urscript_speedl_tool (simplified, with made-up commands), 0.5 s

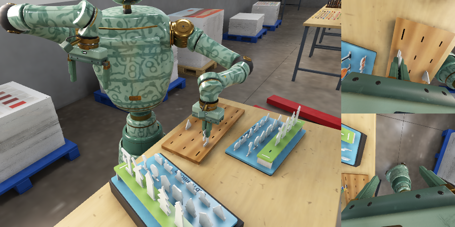R -286 315 747, -16 99 -3, -96 -15 25, 110. L 125 550 755, 0 100 1, -81 -1 59, 3. Base. Camera 627, -2 52 86, 100 3 0

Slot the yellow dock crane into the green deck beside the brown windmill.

right: speedl(in_tool([0.000, 0.000, 0.000, 0.00, 0.00, 0.00]), a=5)
right: rq_move(0)
left: speedl(in_tool([-0.013, -0.051, -0.111, 0.00, 0.00, 0.05]), a=5)
left: rq_move(255)
set_base([0.000, 0.000, 0.000])
